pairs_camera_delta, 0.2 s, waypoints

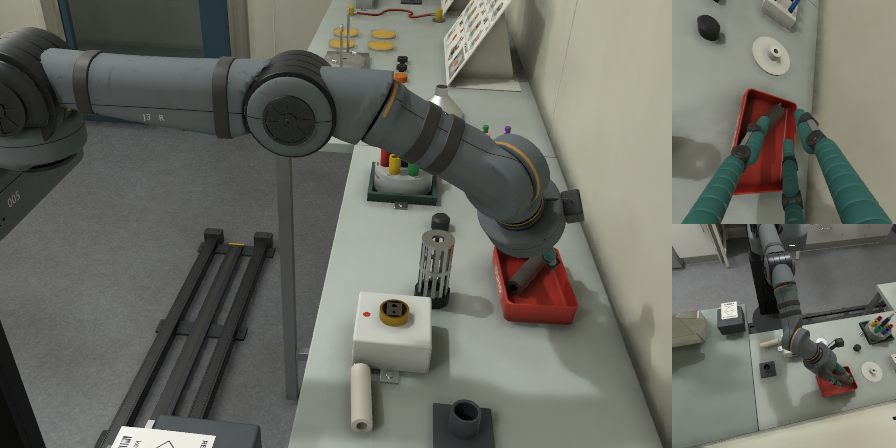R 298 36 944, 40 29 87, 42 -90 11, 42. Base. Camera 613, 1 -84 -54

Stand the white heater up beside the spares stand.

position x=-23 y=-12 z=-34 rotation rx=-0.9 ry=-4.1 rz=-2.0 | base forward=+0 left=+0 turn_left=+0.0
